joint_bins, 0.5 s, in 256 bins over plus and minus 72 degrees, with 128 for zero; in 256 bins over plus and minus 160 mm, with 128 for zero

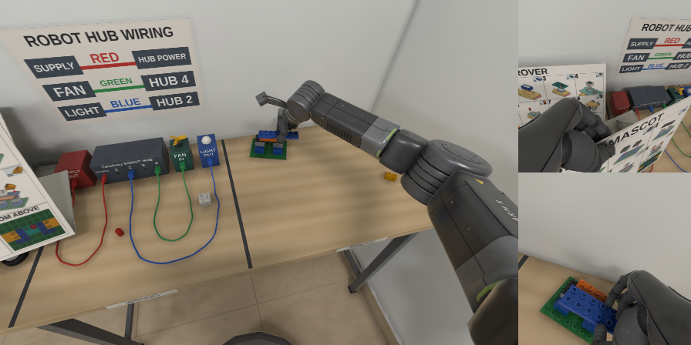R joints 75 29 -73 67 50 -60 56, 677 -170 88, 3 18 -98, 98 -18 -1, 15, tips 18 25 107, 17 67 108, 7 44 65, -10 41 58, -21 41 53. L joints 106 72 -68 43 104 -102 6, 438 580 351, -13 -64 -76, -94 -16 29, 0, tips 16 -40 124, 21 -53 125, 4 -51 124, -12 -47 121, -28 -50 110. Torso joints 283. Base. Head -9 45. Camera 97 -10 572, 66 -11 -74, -16 -99 1

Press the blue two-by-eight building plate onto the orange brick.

130 112 129 102 125 133 126 2 128 128 128 128 128 128 128 129 127 127 129 128 128 129 127 128 128 128 129 128 128 128 0 128 128 128 128 128 128 128 128 128 128 128 128 128 128 128 128 128 128 128 128 128
